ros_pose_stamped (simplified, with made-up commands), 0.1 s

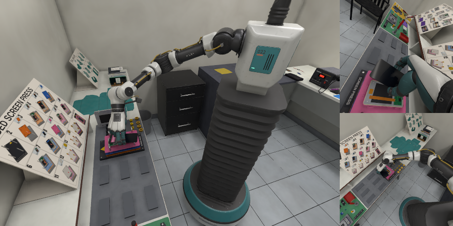R 397 -541 111, 1 0 -100, 88 47 1, 61, tips 15 6 124, 23 82 126, 6 82 126, -10 43 56, -22 42 51. Base. Camera 840 -114 702, -74 -30 -60, -39 92 3
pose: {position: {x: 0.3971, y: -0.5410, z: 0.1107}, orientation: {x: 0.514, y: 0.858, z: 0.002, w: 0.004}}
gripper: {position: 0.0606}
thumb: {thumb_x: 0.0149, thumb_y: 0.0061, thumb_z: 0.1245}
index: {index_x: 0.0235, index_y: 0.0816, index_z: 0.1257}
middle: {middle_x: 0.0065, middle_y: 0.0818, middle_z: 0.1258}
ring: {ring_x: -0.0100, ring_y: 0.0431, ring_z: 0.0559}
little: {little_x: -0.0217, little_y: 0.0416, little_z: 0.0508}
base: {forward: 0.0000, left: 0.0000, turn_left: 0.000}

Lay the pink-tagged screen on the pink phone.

pose: {position: {x: 0.3749, y: -0.5741, z: 0.0988}, orientation: {x: 0.432, y: 0.902, z: 0.007, w: 0.001}}
gripper: {position: 0.0458}
thumb: {thumb_x: 0.0153, thumb_y: 0.0176, thumb_z: 0.1244}
index: {index_x: 0.0229, index_y: 0.0765, index_z: 0.1254}
middle: {middle_x: 0.0064, middle_y: 0.0762, middle_z: 0.1250}
ring: {ring_x: -0.0101, ring_y: 0.0434, ring_z: 0.0556}
little: {little_x: -0.0210, little_y: 0.0408, little_z: 0.0514}
base: {forward: 0.0000, left: -0.0001, turn_left: 0.000}
